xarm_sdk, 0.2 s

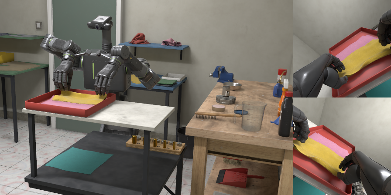R 666 15 368, 15 12 -98, 99 -6 14, 10, tips 15 34 124, 20 59 125, 4 59 125, -13 58 122, -28 60 109. L 687 194 368, 11 -14 -98, -98 14 -13, 20, tips 15 -29 124, 21 -64 125, 4 -64 125, -12 -64 122, -28 -66 110. Base. Camera 2230 745 767, -95 -20 -25, -22 98 3
right.set_servo_cartesian([666.4, 14.5, 368.3, 171.7, -7.1, 87.4])
right.set_gripper_position(88)
right.move_thumb(15.2, 34.3, 124.4)
right.move_index(20.2, 59.4, 124.9)
right.move_middle(4.1, 59.3, 125.1)
right.move_ring(-12.7, 58.4, 121.8)
right.move_little(-28.0, 59.9, 109.3)
left.set_servo_cartesian([687.2, 193.9, 367.7, -172.4, -7.2, -99.0])
left.set_gripper_position(179)
left.move_thumb(14.8, -29.1, 124.2)
left.move_index(20.8, -64.2, 125.2)
left.move_middle(4.0, -64.4, 125.1)
left.move_ring(-12.4, -64.3, 121.8)
left.move_little(-27.9, -66.4, 109.6)
base.move(0.0, 0.0, 0.0)

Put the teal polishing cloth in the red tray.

right.set_servo_cartesian([663.0, 12.8, 379.1, 171.3, -6.9, 87.4])
right.set_gripper_position(137)
right.move_thumb(15.2, 32.3, 124.4)
right.move_index(21.2, 61.4, 124.9)
right.move_middle(4.1, 61.3, 125.1)
right.move_ring(-12.7, 62.4, 121.8)
right.move_little(-27.0, 63.9, 109.3)
left.set_servo_cartesian([684.4, 193.9, 378.3, -171.5, -7.3, -99.2])
left.set_gripper_position(230)
left.move_thumb(14.8, -27.1, 124.2)
left.move_index(20.8, -66.2, 125.2)
left.move_middle(4.0, -66.4, 125.1)
left.move_ring(-12.4, -67.4, 121.8)
left.move_little(-27.9, -69.4, 109.6)
